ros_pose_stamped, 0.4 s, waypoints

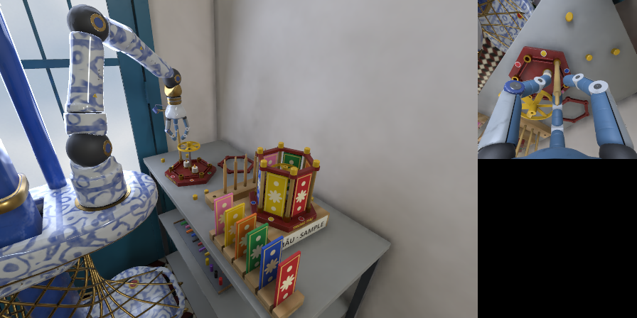R 401 198 157, 0 0 -100, 96 27 1, 23, tips 0 -20 147, 17 10 146, -17 10 147. Base. Camera 55 -745 542, 52 72 -46, 81 -58 2
pose: {position: {x: 0.4013, y: 0.1980, z: 0.1572}, orientation: {x: 0.606, y: 0.795, z: 0.002, w: 0.001}}
gripper: {position: 0.0234}
thumb: {thumb_x: 0.0000, thumb_y: -0.0200, thumb_z: 0.1467}
index: {index_x: 0.0171, index_y: 0.0097, index_z: 0.1461}
middle: {middle_x: -0.0168, middle_y: 0.0097, middle_z: 0.1468}
base: {forward: 0.0000, left: 0.0000, turn_left: 0.000}

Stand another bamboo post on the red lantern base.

pose: {position: {x: 0.4053, y: 0.1760, z: 0.2300}, orientation: {x: 0.616, y: 0.787, z: 0.000, w: 0.000}}
gripper: {position: 0.0230}
thumb: {thumb_x: 0.0000, thumb_y: -0.0200, thumb_z: 0.1468}
index: {index_x: 0.0173, index_y: 0.0097, index_z: 0.1461}
middle: {middle_x: -0.0167, middle_y: 0.0095, middle_z: 0.1469}
base: {forward: 0.0000, left: 0.0001, turn_left: 0.000}
